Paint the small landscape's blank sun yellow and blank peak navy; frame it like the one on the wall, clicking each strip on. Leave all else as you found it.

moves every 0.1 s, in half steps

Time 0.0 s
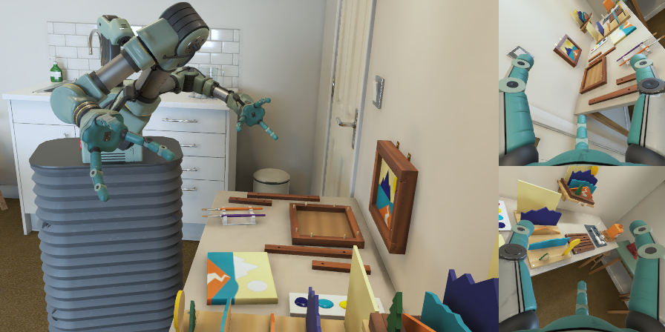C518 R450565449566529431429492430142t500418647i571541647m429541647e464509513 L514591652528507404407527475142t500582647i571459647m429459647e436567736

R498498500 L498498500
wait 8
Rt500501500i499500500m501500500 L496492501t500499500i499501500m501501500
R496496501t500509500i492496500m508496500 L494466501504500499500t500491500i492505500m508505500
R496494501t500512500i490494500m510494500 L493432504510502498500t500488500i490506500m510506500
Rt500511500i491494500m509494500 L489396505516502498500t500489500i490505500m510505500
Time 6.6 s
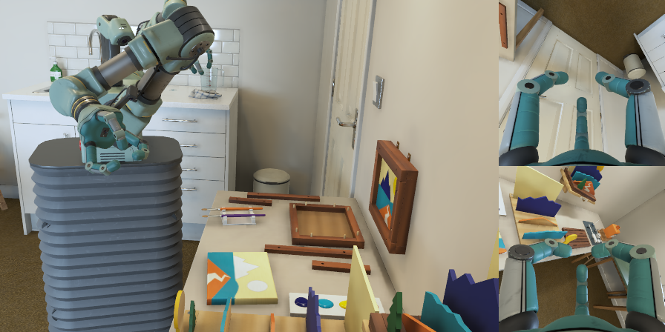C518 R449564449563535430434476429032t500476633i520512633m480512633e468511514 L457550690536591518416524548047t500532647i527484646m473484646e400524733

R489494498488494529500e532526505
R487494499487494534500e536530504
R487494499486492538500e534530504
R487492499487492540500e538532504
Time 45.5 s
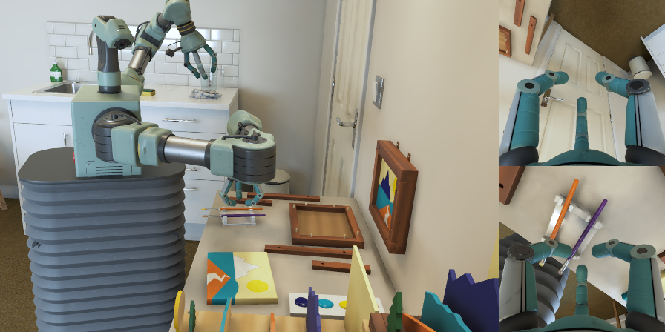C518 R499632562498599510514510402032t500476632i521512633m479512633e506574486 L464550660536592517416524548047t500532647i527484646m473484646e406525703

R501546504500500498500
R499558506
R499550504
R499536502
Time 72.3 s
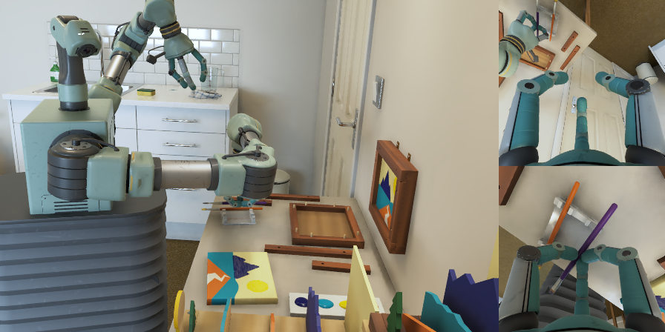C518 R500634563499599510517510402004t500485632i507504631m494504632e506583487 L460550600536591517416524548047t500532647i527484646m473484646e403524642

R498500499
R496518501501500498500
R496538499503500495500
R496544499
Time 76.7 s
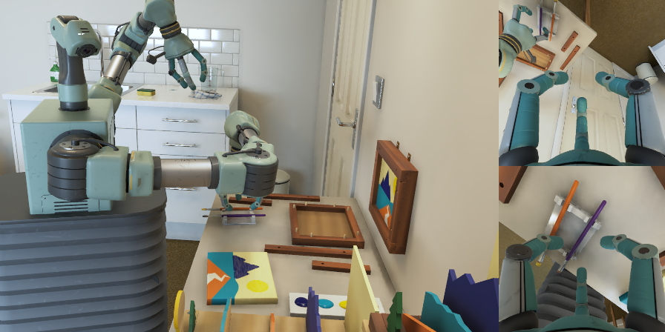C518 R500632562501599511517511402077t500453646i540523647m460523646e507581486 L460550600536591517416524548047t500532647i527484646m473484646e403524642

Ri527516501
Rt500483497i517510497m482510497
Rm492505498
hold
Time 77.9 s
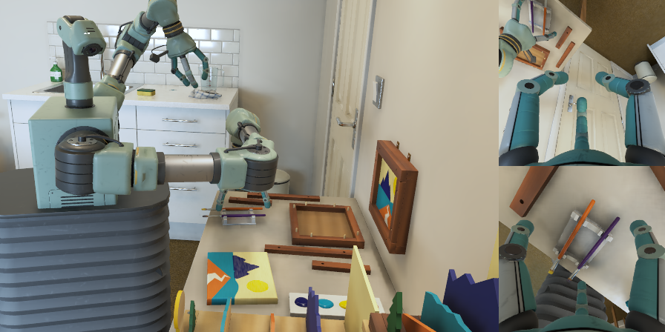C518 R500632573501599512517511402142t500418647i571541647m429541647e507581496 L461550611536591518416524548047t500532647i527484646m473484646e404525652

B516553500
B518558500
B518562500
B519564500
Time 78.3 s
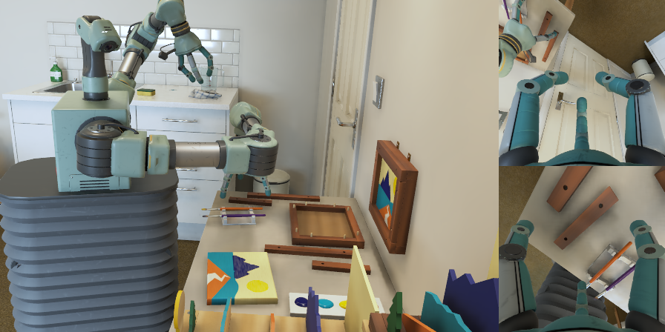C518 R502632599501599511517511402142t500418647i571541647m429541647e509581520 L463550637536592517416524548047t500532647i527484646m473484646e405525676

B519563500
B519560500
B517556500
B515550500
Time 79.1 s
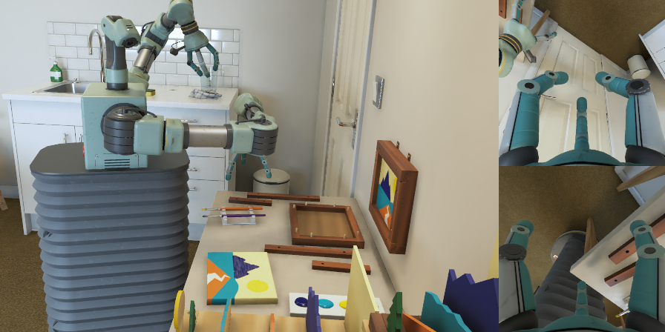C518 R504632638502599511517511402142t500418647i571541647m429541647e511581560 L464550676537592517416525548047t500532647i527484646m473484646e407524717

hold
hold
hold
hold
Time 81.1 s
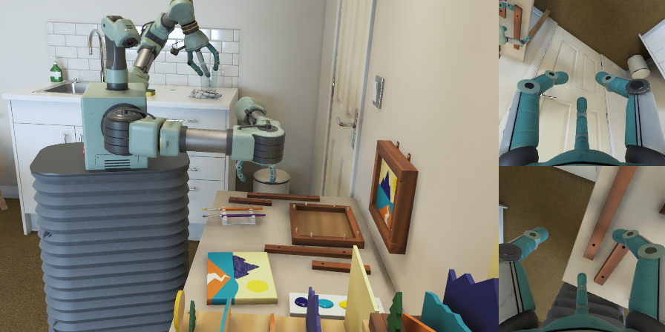C518 R515628619518595524476528407098t500439647i548528647m452528647e514579537 L465550676536591517416524548047t500532647i527484646m473484646e407525718

R534488433515542494500t500508500i491494500m510494500
R534490433515542494500t500508500i490494500m510494500
R534492435515542494500t500508500i490494500m510494500
R534494435516542496500t500508500i489494500m510494500
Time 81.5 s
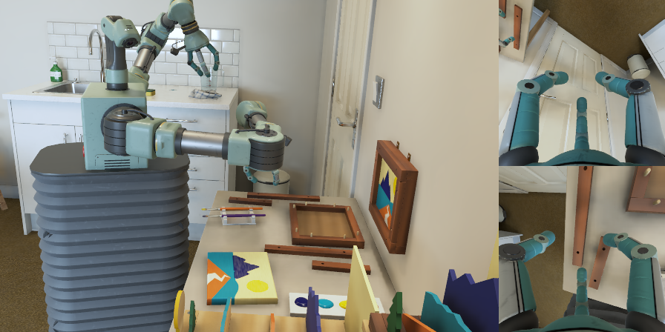C518 R522626607527592527454537419074t500449647i537521647m464521647e513579524 L465550676536591517416524548047t500532647i527484646m473484646e407525718

R536496432514542497500t500509500i489494500m510494500e486512429
R536496432514542499500t500512500i495497500m505497500e484512438
R536498432512542499500t500512500i496498500m504498500e483512442
R536498432510544500500t500511500
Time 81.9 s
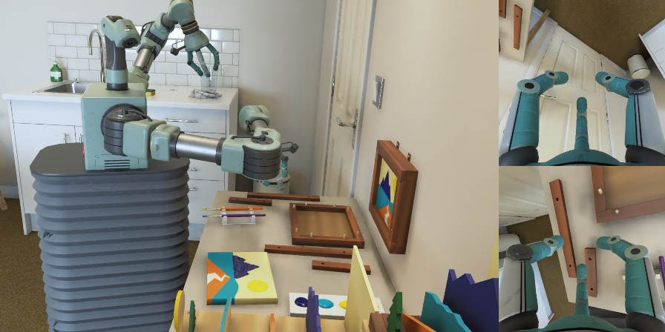C518 R528626596535590527435544437053t500463647i529517647m471517647e511581512 L465550675536591517416524548047t500532647i527484646m473484646e407525718

R536500432510544500500t500506499i489494497m511494497
R536504432508544500500t500503500i499500500m501500500
R536504434507544503500t500502500i501501500
R538504434505546503500
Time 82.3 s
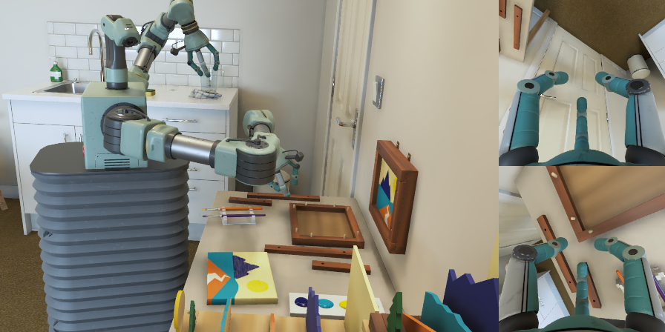C518 R535627584541589521421546459046t500468647i526515646m474515646e507581503 L465550675536591517416524548047t500532647i527484646m473484646e407524718

R538506434503546503500
R536508434501546504500
R536508434501544504500m499500500
R536508434499544502500
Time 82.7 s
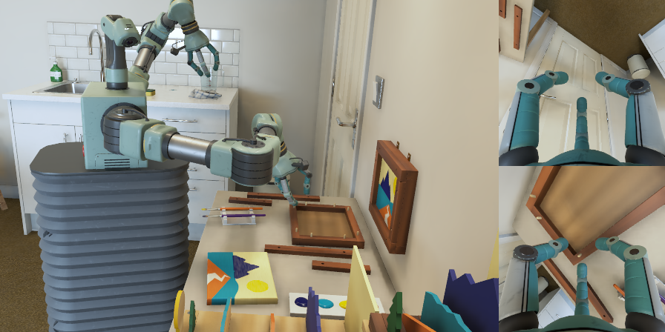C518 R542629572543590510412544483047t500468647i527516647m473516647e505579498 L465550675536591517416524548047t500532647i527484646m473484646e407524718

R537508436497544503500
R531508446497538503500
R525506457497530503500
R513502475498518500500
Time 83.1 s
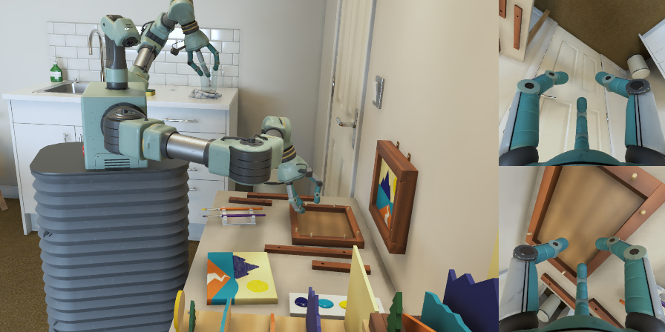C518 R548630563542591499409542502047t500468647i527516647m472516647e504578495 L465550675536591517416524548047t500532647i527484646m473484646e407524718

R505500487
hold
hold
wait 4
R497498503
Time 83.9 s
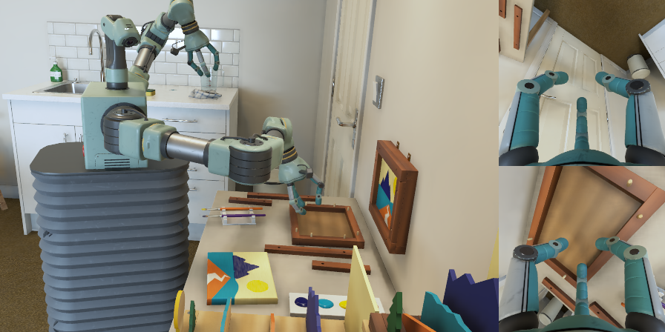C518 R548631562542591498410542504047t500468647i527516647m472516647e504578495 L465550675536591517416524548047t500532647i527484646m473484646e407524718

hold
hold
hold
R500520498
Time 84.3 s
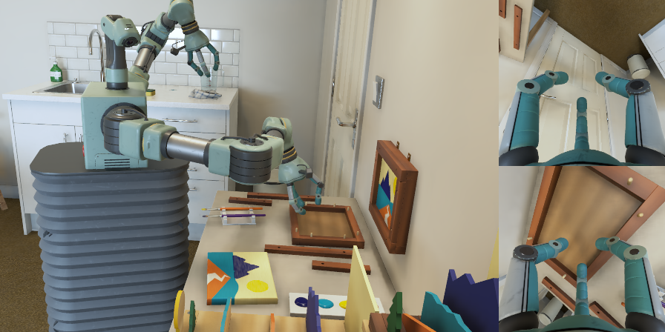C518 R548631562542591498410543504047t500468647i527516647m472516647e504578496 L465550675536591517416524548047t500532647i527484646m473484646e407524718

R500540498
R499552496
R498546499
R491532498
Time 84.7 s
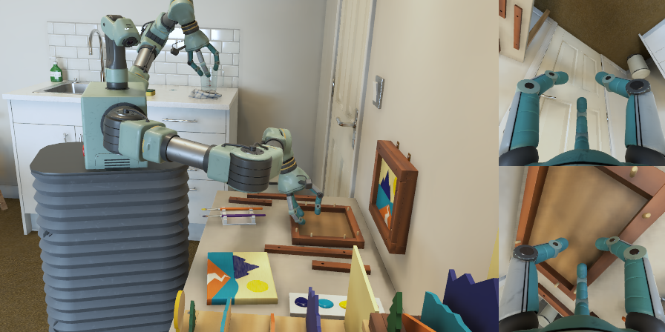C518 R548639562542591498410542504047t500468647i527516647m472516647e504583496 L465550675536591517416524548047t500532647i527484646m473484646e407524718

R484522500500500500500
R471510500
R463510500
R459508501i500504501m500504501
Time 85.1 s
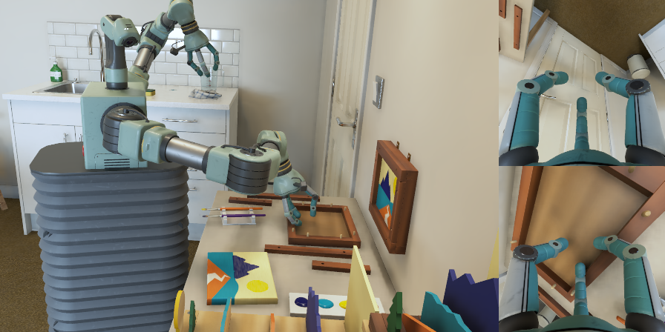C518 R544640562543590498410543504045t500468647i527512646m473512646e504584495 L464550675537591517416524548047t500532647i527484646m473484646e407524718

R463508500i501505501m500505501
R471508499i501506501m500506501
Ri501507501m500507501
Ri501508501m499508501
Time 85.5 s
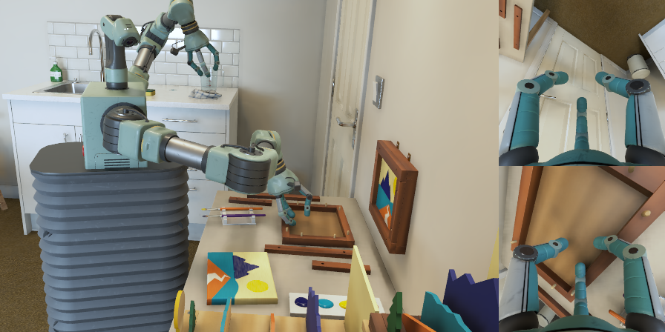C518 R541640562543590498410543504045t500468647i527512646m473513646e503583494 L465550676536591517416524548047t500532647i527484646m473484646e407524718

Ri501509501m499508501
Rm499509501
Ri501509501
Rm499508501
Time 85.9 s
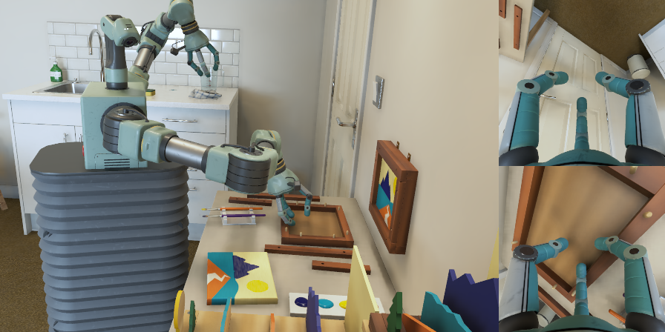C518 R541640562543590498410543504047t500468647i527515646m472515646e503583494 L465550675536591517416524548047t500532647i527484646m473484646e407524718

Ri501509501m499508501
R496504499
R500486498i501508502
R501466494500502500500m500507501
R495442477500510500500m500503500
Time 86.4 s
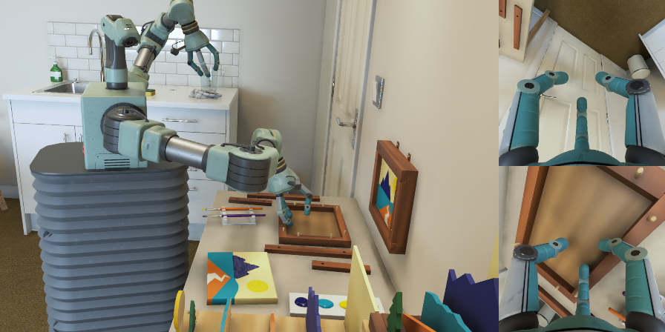C518 R541639562542591498409542504051t500468647i528521647m472521647e503582494 L465550675536591517416524548047t500532647i527484646m473484646e407524718

R481434455500522500500i500496499m500496499
R468446432500532500500i500494499m500494499
R460466417500540500500i500494499
R456480409502542501500
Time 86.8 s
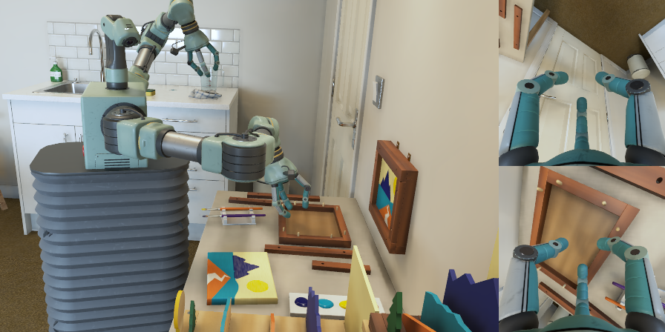C518 R537629552541591491411542519049t500468647i528517647m472517646e500574488 L465550675536591517416524548047t500532647i527484646m473484646e407524718

R456484408504544501500
R458486407507544503500
R458488407509544504500
R458490407510544506500
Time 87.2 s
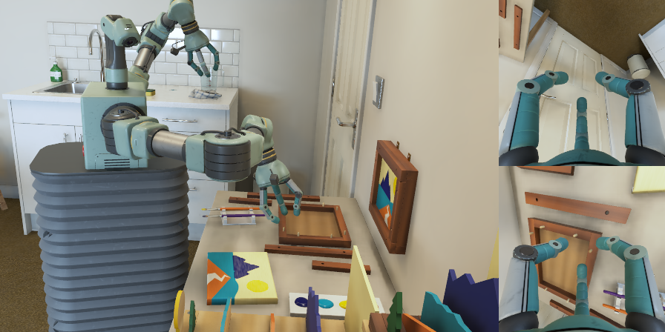C518 R530627535537592484419540543049t500468647i528516647m472517646e491570476 L465550675536591517416524548047t500532647i527484646m473484646e407524718

R458492407512542506500
R458494409512542506500
R459498411512542507500
R459500411512542509500
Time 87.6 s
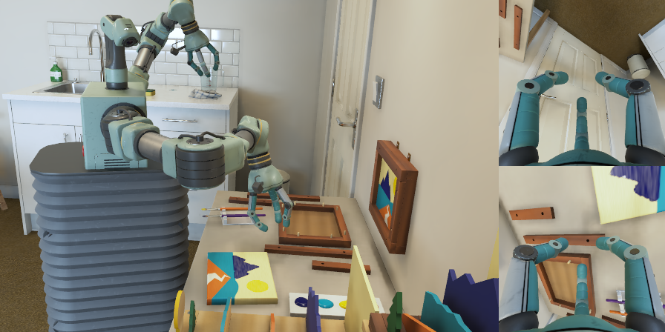C518 R522626519529594483432533566048t500468647i528516647m472517646e478570464 L465550675536591517416524548047t500532647i527484646m473484646e407524718

R461502411514540509500
R461504411515540511500
R461506412517540510500
R462508414515540513500
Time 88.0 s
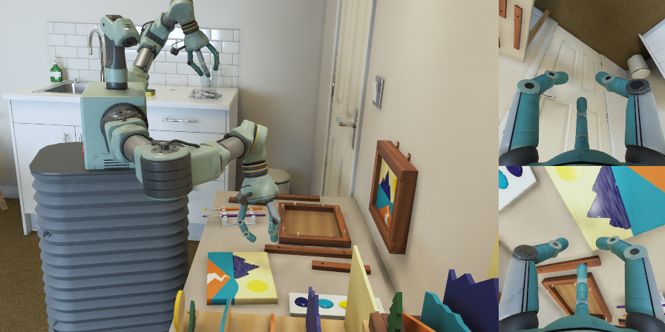C518 R516628503519597486449522583048t500468647i528516647m472517646e463573455 L465550675536591517416524548047t500532647i527484646m473484646e407524718

R462510414515540513500
R462512414515538513500
R462514414515538513500
R462514416515538513500
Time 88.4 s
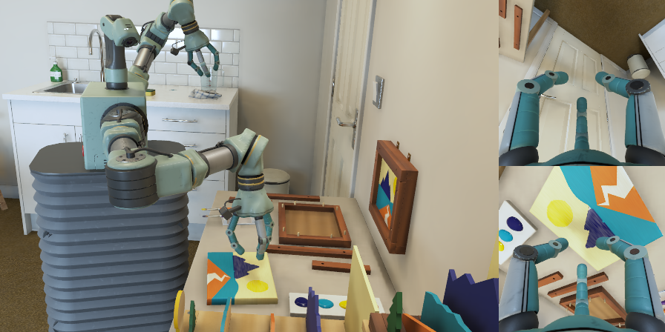C518 R510630490510599491466512593048t500468647i528516647m472517646e449575449 L465550675536591517416524548047t500532647i527484646m473484646e407524718

R463514420515538513500
R470512431512532509500e451512491
R476510448508524508500e466512494
R485504473
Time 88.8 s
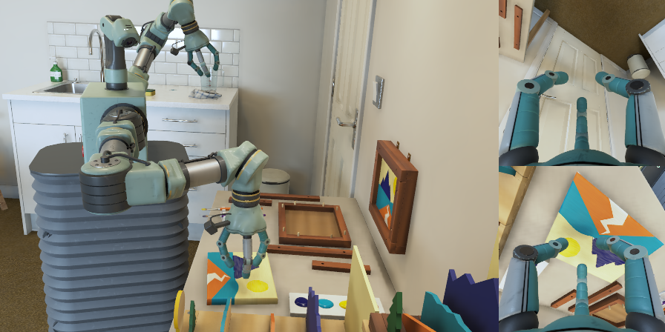C518 R503633476501600500488500599048t500468647i528516647m472517646e439577447 L465550675536591517416524548047t500532647i527484646m473484646e407525718

R493498489500506502500
hold
hold
hold
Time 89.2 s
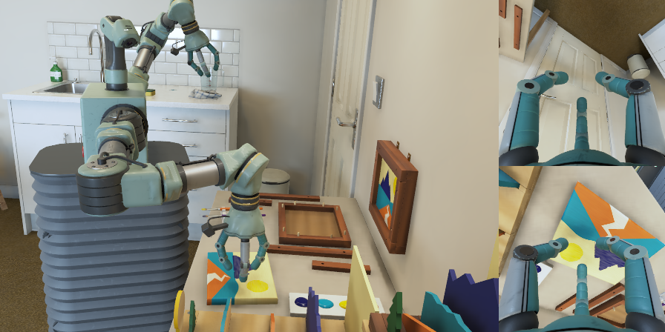C518 R503633474500600500491500600048t500468647i528516647m472517646e438577447 L465550675536591517416524548047t500532647i527484646m473484646e407525718

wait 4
Rt500498501i501501500m499500501
Rt500483503i513508502m486508503
Rt500457500i538522500m462522500
Rt500439488i556532488m444532488
